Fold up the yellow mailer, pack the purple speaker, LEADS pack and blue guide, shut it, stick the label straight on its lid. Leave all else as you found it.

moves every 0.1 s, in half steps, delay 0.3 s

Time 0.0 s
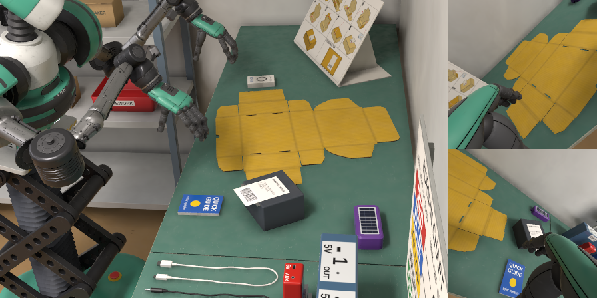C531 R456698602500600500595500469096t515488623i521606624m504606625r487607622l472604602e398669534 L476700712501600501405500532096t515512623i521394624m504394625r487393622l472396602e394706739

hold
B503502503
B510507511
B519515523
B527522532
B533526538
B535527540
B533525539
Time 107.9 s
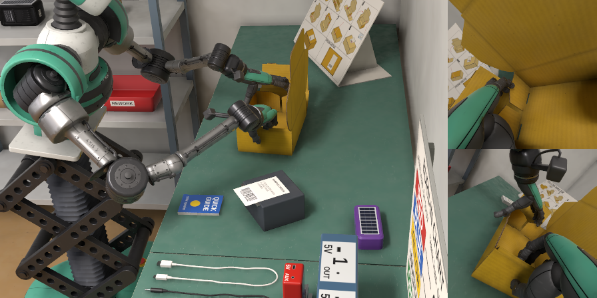C531 R505729641512594531532467589023t516528623i524565625m506566625r490542559l478541554e426704560 L513729682514599503405514471096t515536606i521370607m504370608r487369604l470376584e429713736

hold
R504504504t500506499
R504508504497500500500t500507499
R504512504
R504514504m501499500 Lm501500500
R505516507496500502500t499507498i500498499
R506516508492500503500
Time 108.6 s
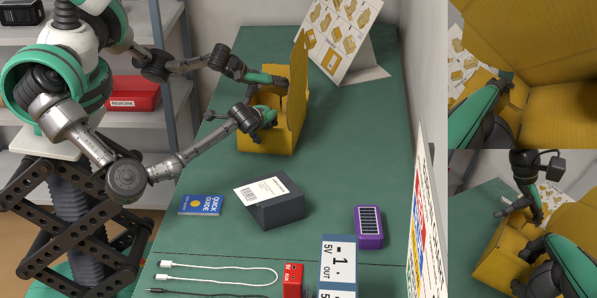C531 R505729641512594531532467589022t516529623i524565625m505566624r490542559l478541554e426705560 L513729682514599503405514471096t515536606i521370607m504370608r487369604l470376584e429713736

R506516508489500506500
R506518508489500506500t499507499m500499501
R505520510489500506500i500499500
R505522510489500506500
R505524510492500506500t499508498
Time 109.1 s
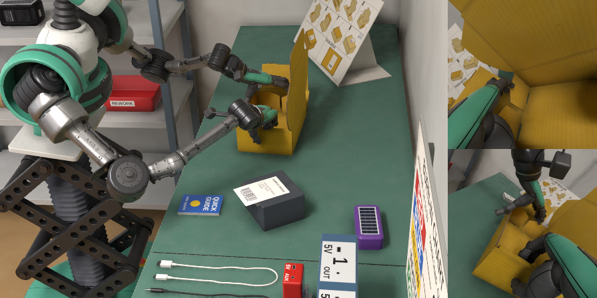C531 R505730641510596525533473590021t516529623i524564625m506565625r490542558l478541554e427703560 L513729682513599503405514471096t515536606i521370607m504370608r487369604l470376584e429713736

R505528510492500506500 Lt501499500
Ri500500501
R503528508495498506500t499509498r500500503
Rm499500499
Rt499510498r500499504
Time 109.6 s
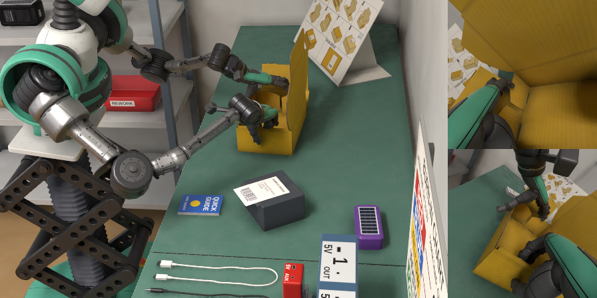C531 R506730641509598519534479592021t516529623i524564625m506565626r490542557l478541554e429702561 L512729682513599503405514471096t515536606i521370607m504370608r487369604l470376584e429713736

Rt499510497
R505526507i500500499r500499505e501500501 Lt502500501
R503512506506500503500t498511497 Li497521511
R502498504513500501500t498504500i500497499m501500500r500499511l501498506
R501498501521498498500t500505500i499494499m501497499r500499507l501498505 Lt501500500
R501502499528498493500t501512497i499491498m501494498r500500502l501499501 Lm501500500
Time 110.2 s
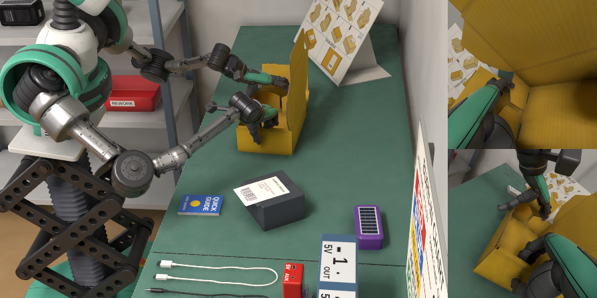C531 R506730641509598518534480592021t516529623i524565626m505566625r490542557l478541554e430701561 L512729682513599503405514471096t515536606i521370607m504370608r487369604l470376584e429713736

R501508496532498492500t502518494i498491497m500492497r500500497
R500510494532500492500t502515496i499494499m500496499r500500497 Li498521510
R503514500522500493500t501512497m500498500r500500497l501501498 Lt500499500
R506520508t501508499i500497500m500499500
R506524514t500502499i500498499r500500499l500500499 Li499520510m501501500
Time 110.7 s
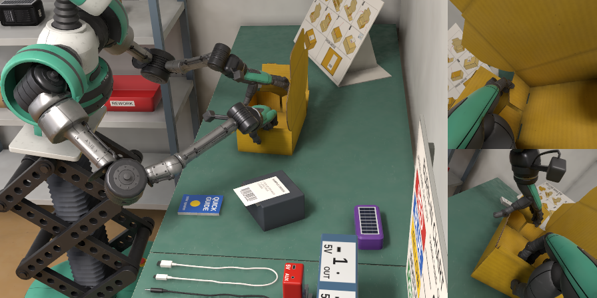C531 R505729641513593535532463587018t515529624i524561625m506562624r490541562l479539557e424705559 L513729682514599503405514471096t516537606i520370607m504369608r487369604l470376584e429713736

R506526514t500499500i500500499m500500499r500500501l500499501 Lm501501501
R506528514t500499500i500501499m500501499
R508532515 Lm501501501
R506534517l500500501 Lt501500500
R506536517
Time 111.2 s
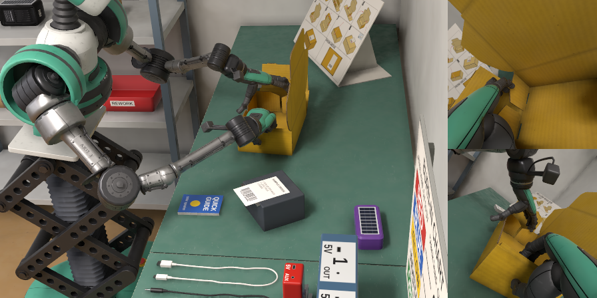C531 R505730641518588544530453583021t516527623i524562625m506563624r490541559l479539555e421708559 L512729682513599503405514471096t515536605i521370607m504369608r487369604l470376584e429713736

R506538517t499503500i499499500
R506538517t499504499
R506540517t499505499 Lt500501500
Rt499506499r500500504
Rt499503500i500501500m500502501r500499509l501500503
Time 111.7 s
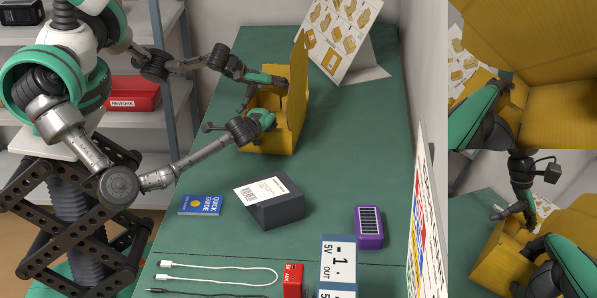C531 R506730641520588544530452583024t516524624i523563625m506564624r490541558l478539556e421709560 L512729682513599503405514471096t515536605i521370607m504369608r487369604l470376584e429713735

Rt500507500i500498500m500500501r500499507l501500502 Lm500501500
Rr500500504l500501500
Rr499501502l500501498 Lt500500499
Rl500500498
Rt500506499i500499499r500500501l500500498
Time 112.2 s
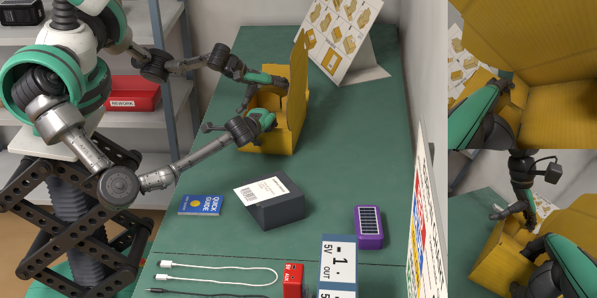C531 R506730641521588544530452582025t516524624i523563625m506565625r491540559l479539558e421709559 L512729682513599503405513471096t514537605i521370607m504370608r487369604l470376584e429713735

R505538518t500502500l501500500 Lt500500501i497519509
R505536518t499500500i500501500m500501500l500500501
Rt500499500i500502501m500502500 Lt501499501
R505534515t500499500i500503501m500503500 Lt500499501
R504534517i500503500m500503500r500500502
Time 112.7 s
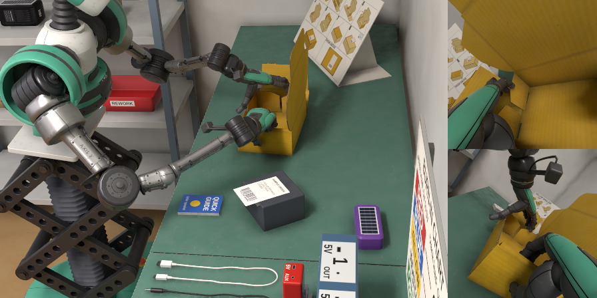C531 R506730642520588543530453583026t516523624i523563625m506564625r490541557l478540556e421709560 L512729682513599503405513471096t514537605i521370607m504370608r487369604l470376584e429713735

R504532517t500498500i500505500m500505500 Lt500499501
R504532517t500496500i500511499m500508500r500499508l501500502
R504532517t500496500i500512500 Lt501500500
Rt500497500i500508500m500504501r499499510
Ri500501500r499499510l500500501
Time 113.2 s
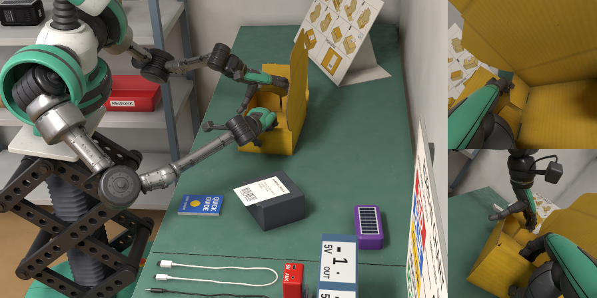C531 R506730642520588543530452583036t515518624i523568625m506569625r490542555l478540557e421709560 L512729682513599503405513471096t515536606i521370607m504370608r487369604l470376584e429713735

Rt499502500i500501500r499500514 Li498519510
Rt500508500i500498500m500498500r500500509
Rt500512499i500496500m500496499r500502505l501500498
Rt501509499i500497500m500497499r500502502
R502522510496496510500t501509499i500497500m500496499l501501497 Lm501500501
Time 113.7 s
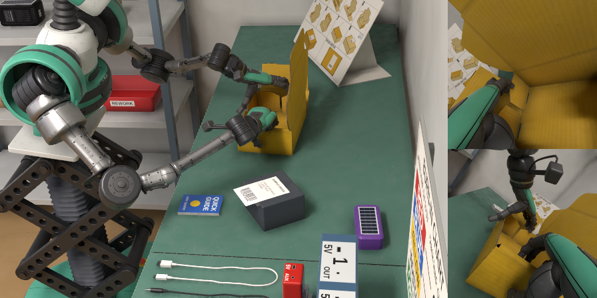C531 R506730643520588544530452582047t515514624i523577625m506575626r490539558l478539559e421709560 L512729682513599503405513471096t515536606i521370607m504370608r487369604l470376584e429713735

R497500503492498512500m500497499r500500502
R497492503484498515500r500500503 Li499519510
R499490507476498514500i500498500m500496499
R502492507471498514500t501506499m500495499r500500502l500499500
R503496506469500513500t501506499 Lt500500499m502501500
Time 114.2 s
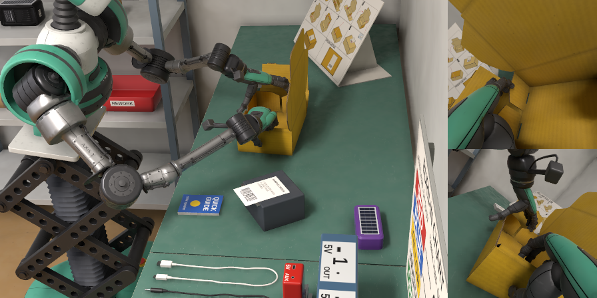C531 R506729642517590540531456584039t515520624i523574625m506574625r490541560l479540556e423707559 L513729682513599503405514471096t515536606i520370607m503369608r487369604l470376584e429713736

R504498504469500513500t501506499i500498499
R504500504468500511500t500506499 Lm502501500
R504500504468500511500i500498500m500496500
R504502504469500513500 Lt500499501
R504504504471500511500m500495499
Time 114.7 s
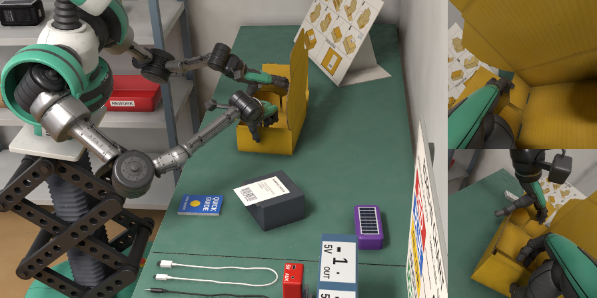C531 R505728642506598517534482592033t515524624i523571625m506571625r490541562l478539556e433699562 L513729682513599503405514471096t515537605i521371607m504369608r487369604l470376584e429713736

R504506504471500511500t500505500i500498500m500495499 Lt501498502i500518510m502501501
R504506504472500510500
R504508504475500510500t501506499
R504514504479500508500t501508498i500497499m500496499
R504520504485500505500t501509498i500497499m500496499r500500499l501501499 Li499518509m502501500
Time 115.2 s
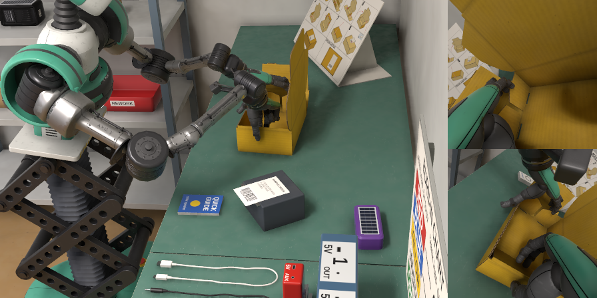C531 R505728642498600493534507594028t515526623i523570625m506569625r490541562l478539556e439692568 L513729682514599503405514471096t515537605i521371607m504369608r487369604l470376584e429713736

R504524504490500505500t500509498i500497499r500500498 Lt500498501
R504528504493500505500t501511498i500497500m500497500r500501498l501501498 Li499517509
R504526504t501512497r500501498l500501498
R503522503t501514497i499497500m500496500r500501498
Rt501516495m500495499r500500499 Lt500498502
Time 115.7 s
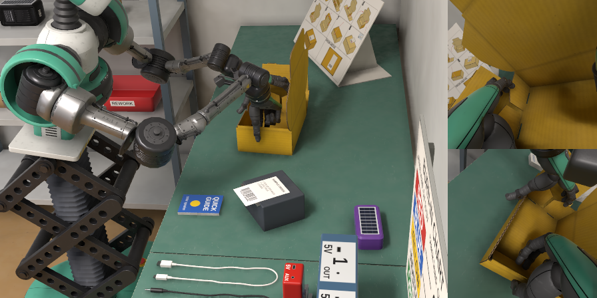C531 R505730642492597477534524591023t515528624i523566624m506565624r490541561l479540555e443688574 L513729682514599503405514471096t515537606i521371607m504370608r487369604l470376584e429713736

Rt502518495i500498499l500499500
Rt502519495i500498499m500495499r500500501
R503516503t502519494i500497499 Lm501501500
Rt502520494m499494499 Lt501499501
Rt502521493 Lt501500501m500501501
